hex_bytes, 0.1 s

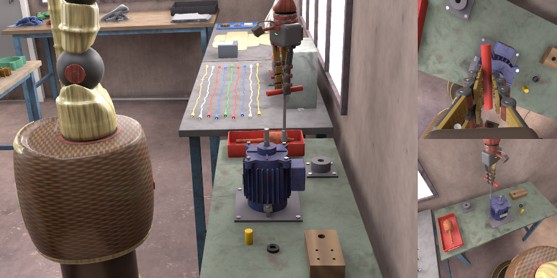R 187 448 1410, -1 100 0, 36 0 -93, 13. Base. Camera 796, -2 39 92, 100 5 0

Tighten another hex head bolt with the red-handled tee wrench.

8007FF826800800800FFF800800800
